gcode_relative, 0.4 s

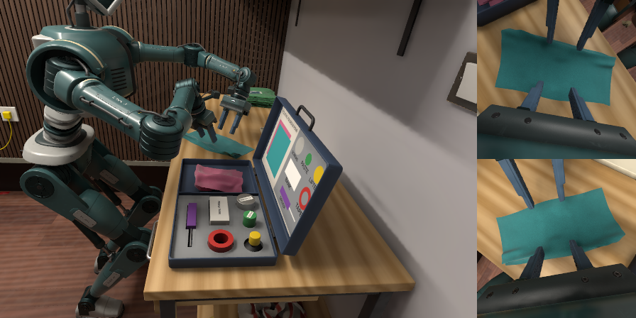R 410 -43 46, 33 32 -89, 70 -72 0, 50. L 483 30 47, -34 -34 -88, -70 72 -1, 50. Base. Camera 375 -997 474, 14 87 -47, 99 -11 8

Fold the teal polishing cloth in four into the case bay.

T1 G91 G1 X-2.1 Y1.7 Z-28.1 A0.0 B-0.1 C-0.5 S49.9
T2 G91 G1 X-1.7 Y1.7 Z-28.0
